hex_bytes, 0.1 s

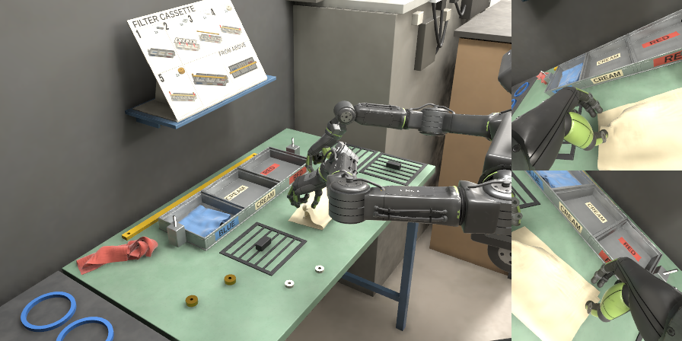R 189 861 1538, 16 97 -21, -94 21 26, 33, tips 15 23 124, 23 71 126, 6 71 125, -10 41 66, -21 39 60. L 114 853 1337, -1 99 15, 96 5 -26, 31, tips 15 -24 125, 24 -70 125, 6 -70 125, -10 -40 66, -21 -39 60. Base. Camera 915, -2 48 88, 100 5 0

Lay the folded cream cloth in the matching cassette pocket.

83A7ED7EC7E77BC75EA168008008008008008008008008008008008008008008007B17F67B97F17E88C8A94800800800800800800800800800800800800800800800800800800
